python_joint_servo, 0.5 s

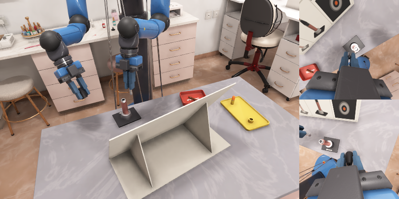R joints -9 14 90 22 -85 -48, 575 -57 174, 26 41 -87, 85 -53 0, 25. L joints -13 5 106 -1 -97 0, 505 116 174, 25 -5 -97, -23 -97 -1, 10. Torso joints 803. Base. Camera 1146 339 630, -76 -17 -62, -16 98 -7
right.servo_j([-0.150, 0.249, 1.579, 0.381, -1.485, -0.833])
right.gripper.move(0.025)
left.servo_j([-0.234, 0.092, 1.850, -0.009, -1.687, -0.002])
left.gripper.move(0.010)
torso.move(0.803)
base.move(0.000, 0.000, 0.000)

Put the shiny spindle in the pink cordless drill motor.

right.servo_j([-0.150, 0.248, 1.579, 0.382, -1.485, -0.833])
right.gripper.move(0.000)
left.servo_j([-0.308, 0.131, 1.748, -0.009, -1.631, -0.002])
left.gripper.move(0.000)
